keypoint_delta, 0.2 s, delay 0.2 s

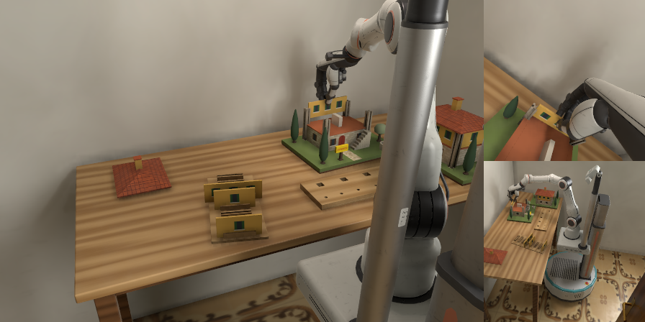R 288 463 1355, -2 99 10, -37 -10 92, 0, tips 21 56 176, 34 77 178, 9 78 178, -14 61 79, -31 58 74. Base. Camera 621, -1 46 89, 100 3 0

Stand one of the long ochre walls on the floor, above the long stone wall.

R501518499500501498496500506t501514495i498493497m499494497r499500500l500501500 B500500500
